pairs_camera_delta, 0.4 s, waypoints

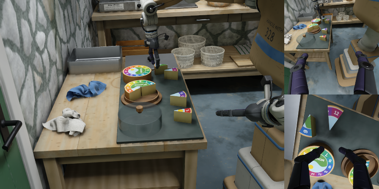R 65 -154 1541, 13 86 49, 31 43 -85, 39, tips 0 -28 146, 0 27 147. L 289 48 850, -8 5 100, 100 -5 8, 126, tips 0 75 146, 0 -74 147. Base. Camera 707, -4 -88 -47

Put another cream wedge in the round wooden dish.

R: position x=+26 y=-36 z=+90 rotation rx=+0.3 ry=+12.9 rz=+12.2 grip=+1 thumb thumb_x=+0 thumb_y=+0 thumb_z=+1 index index_x=+0 index_y=+0 index_z=+0 | L: position x=+0 y=+0 z=+0 rotation rx=+0.1 ry=+0.0 rz=+0.0 | base forward=+0 left=+0 turn_left=+0.0
